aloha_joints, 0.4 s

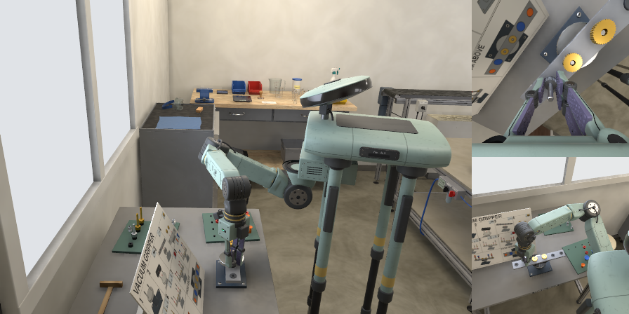R joints -9 114 -79 109 -64 91 154, 388 410 118, 0 0 -100, -55 -83 -1, 20. Torso joints 617. Base. Camera 183 1428 860, 19 -91 -36, -98 -21 4
[-0.151, 1.992, -1.381, 1.906, -1.118, 1.596, 2.687, 0.16, 0.617, 0.000, 0.000, 0.000]

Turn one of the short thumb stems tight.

[-0.170, 1.917, -1.334, 1.904, -1.166, 1.669, 2.176, 0.29, 0.617, 0.000, 0.000, 0.000]
